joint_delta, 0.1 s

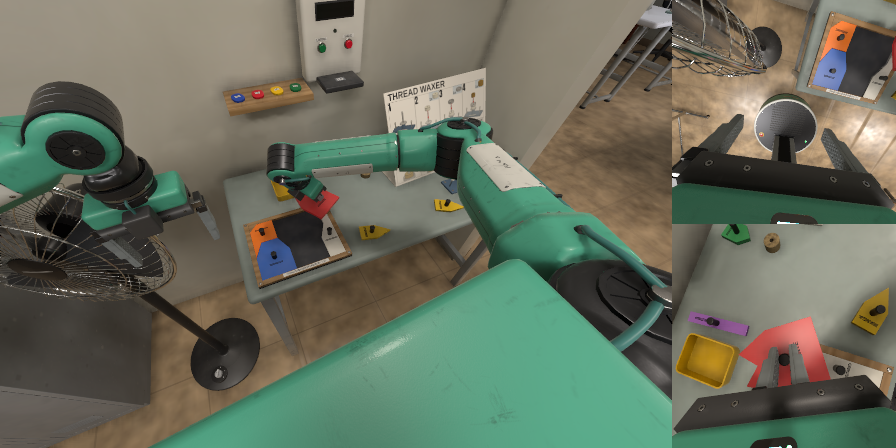R joints 74 32 -92 92 -127 98 -51, 646 -223 90, 21 -43 -88, -91 -40 -2, 15. L joints 89 34 -77 121 96 -101 88, 453 96 296, 0 0 -100, 0 -100 0, 110. Torso joints 634. Camera 124 -33 658, 55 -27 -79, -44 -90 0

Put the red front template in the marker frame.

R495452490521576590731485 L499501499501498501500500 T501
